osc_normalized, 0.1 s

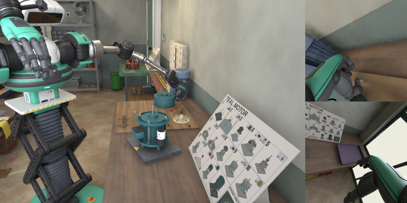R 462 -212 424, 0 0 -100, 100 0 0, 96, tips 15 -12 123, 21 106 124, 4 106 125, -13 107 122, -28 104 102. L 391 737 37, 0 -1 -100, -16 -99 1, 11, tips 18 -29 107, 17 -65 108, 7 -43 74, -10 -40 66, -22 -39 59. Base. Camera 1041 -469 539, -56 75 -35, 80 60 0

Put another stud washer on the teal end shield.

[0.000, 0.000, 0.000, 0.000, 0.000, 0.000, -1.00, 0.000, 0.000, 0.000, 0.000, 0.000, 0.000, 0.000, 0.000, 0.000, 0.000, 0.000, 0.000, 0.000, 0.000, 0.000, 0.000, 0.000, 0.000, 0.000, 0.000, 0.000, 0.78, 0.000, 0.000, 0.000, 0.000, 0.000, 0.000, 0.000, 0.000, 0.000, 0.000, 0.000, 0.000, 0.000, 0.000, 0.000, 0.000, 0.000, 0.000]
